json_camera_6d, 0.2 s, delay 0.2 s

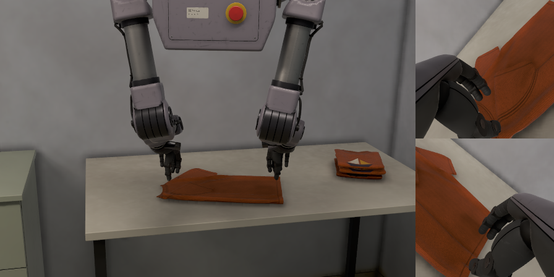R 226 114 1817, -2 92 38, -14 -38 91, 40, tips 15 19 124, 23 74 125, 5 74 125, -13 74 121, -34 75 109. L -122 119 1846, 3 92 39, -31 38 -87, 41, tips 15 -19 125, 23 -74 125, 5 -75 125, -13 -74 122, -34 -75 109. Base. Camera 730, 1 -96 -28
{"right": {"position": [0.226, 0.114, 1.817], "rotation": [-0.990, 0.038, -0.135, -0.139, -0.381, 0.914], "gripper": 0.040, "thumb": [0.015, 0.019, 0.124], "index": [0.023, 0.074, 0.125], "middle": [0.005, 0.074, 0.125], "ring": [-0.013, 0.074, 0.121], "little": [-0.034, 0.075, 0.109]}, "left": {"position": [-0.122, 0.119, 1.846], "rotation": [0.950, 0.096, -0.297, -0.311, 0.376, -0.873], "gripper": 0.041, "thumb": [0.015, -0.019, 0.125], "index": [0.023, -0.074, 0.125], "middle": [0.005, -0.075, 0.125], "ring": [-0.013, -0.074, 0.122], "little": [-0.034, -0.075, 0.109]}, "base": [0.000, 0.000, 0.000]}

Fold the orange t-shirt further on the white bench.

{"right": {"position": [0.227, 0.112, 1.820], "rotation": [-0.990, 0.039, -0.134, -0.139, -0.383, 0.913], "gripper": 0.040, "thumb": [0.015, 0.019, 0.124], "index": [0.023, 0.074, 0.125], "middle": [0.005, 0.074, 0.125], "ring": [-0.014, 0.074, 0.121], "little": [-0.033, 0.075, 0.109]}, "left": {"position": [-0.121, 0.117, 1.849], "rotation": [0.950, 0.096, -0.297, -0.311, 0.378, -0.872], "gripper": 0.041, "thumb": [0.015, -0.019, 0.125], "index": [0.022, -0.074, 0.125], "middle": [0.005, -0.075, 0.125], "ring": [-0.013, -0.074, 0.122], "little": [-0.034, -0.075, 0.109]}, "base": [0.073, -0.019, -0.002]}
